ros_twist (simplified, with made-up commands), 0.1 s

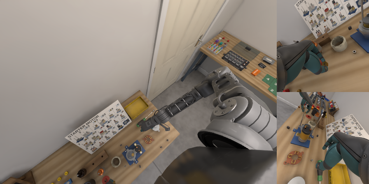R 219 -160 173, 0 0 -100, 46 89 0, 36, tips 15 12 125, 15 81 126, 6 44 74, -10 40 66. L 163 263 69, 5 1 -100, -100 4 -5, 8, tips 15 -29 124, 16 -59 125, 7 -45 63, -10 -43 56. Base. Camera 200 -46 1026, 28 -32 -90, -75 -66 0

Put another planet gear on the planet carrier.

right_twist: {linear: {x: 0.000, y: 0.000, z: 0.000}, angular: {x: 0.00, y: 0.00, z: 0.00}}
right_gripper: {position: 0.035}
right_thumb: {thumb_x: 0.000, thumb_y: 0.000, thumb_z: 0.000}
right_index: {index_x: 0.000, index_y: 0.000, index_z: 0.000}
right_middle: {middle_x: 0.000, middle_y: 0.000, middle_z: 0.000}
right_ring: {ring_x: 0.000, ring_y: 0.000, ring_z: 0.000}
left_twist: {linear: {x: 0.016, y: -0.142, z: 0.041}, angular: {x: -0.01, y: -0.03, z: -0.66}}
left_gripper: {position: 0.000}
left_thumb: {thumb_x: 0.000, thumb_y: 0.000, thumb_z: 0.000}
left_index: {index_x: 0.000, index_y: 0.000, index_z: 0.000}
left_middle: {middle_x: 0.000, middle_y: 0.000, middle_z: 0.000}
left_ring: {ring_x: 0.000, ring_y: 0.000, ring_z: 0.000}
cmd_vel: {linear: {x: 0.000, y: 0.000}, angular: {z: 0.00}}
